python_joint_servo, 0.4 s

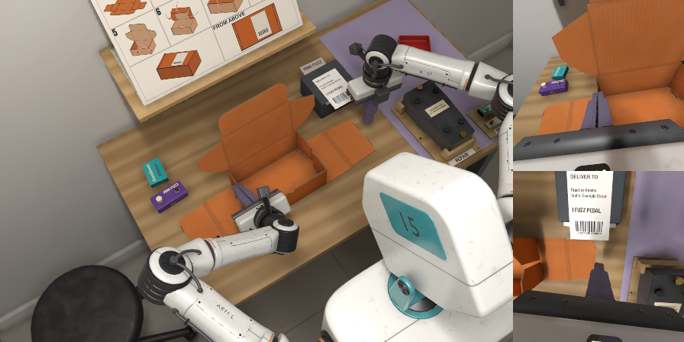R joints 101 42 -104 76 -78 87 -141, 542 -279 68, -4 4 -100, -11 -99 -3, 0. L joints 106 26 -127 123 -153 76 -60, 548 116 61, 83 2 -55, 2 -100 -1, 2. Torso joints 296. Base. Camera -44 313 1341, 43 -18 -89, -51 -86 -7
right.servo_j([1.764, 0.735, -1.807, 1.334, -1.357, 1.514, -2.458])
right.gripper.move(0.000)
left.servo_j([1.851, 0.452, -2.224, 2.144, -2.664, 1.323, -1.049])
left.gripper.move(0.002)
torso.move(0.296)
base.move(0.000, 0.000, 0.000)

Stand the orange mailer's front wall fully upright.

right.servo_j([1.713, 0.745, -1.827, 1.380, -1.437, 1.437, -2.549])
left.servo_j([1.836, 0.445, -2.233, 2.145, -2.676, 1.329, -1.037])
left.gripper.move(0.000)
